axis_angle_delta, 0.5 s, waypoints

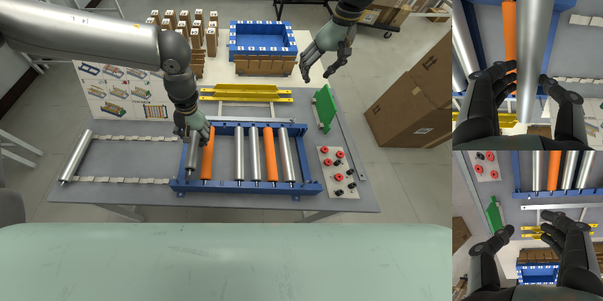R 607 -282 317, 1 0 -100, 0 100 0, 45, tips 0 -32 145, 23 31 146, 0 31 146, -23 31 146. L 467 111 163, 0 2 -100, 3 100 2, 35, tips 0 27 144, 23 -25 146, 0 -25 147, -23 -25 147. Base. Head 0 60. Camera 123 0 678, 50 0 -87, 0 -100 0

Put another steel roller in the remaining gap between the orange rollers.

right position: 0.0 -0.1 0.0; rotation: -0.23 0.97 -0.04 0.3; gripper: 4.5; thumb: 0.0 0.0 0.0; index: 0.0 0.0 0.0; middle: 0.0 0.0 0.0; ring: 0.0 0.0 0.0
left position: 0.0 -9.5 -4.2; rotation: -1.00 -0.06 0.01 4.8; gripper: 2.0; thumb: 0.0 -1.3 -0.4; index: 0.0 0.8 -0.2; middle: 0.0 0.8 -0.2; ring: 0.0 0.8 -0.2
base: 0.0 -0.1 0.0
head: 0.5 0.0
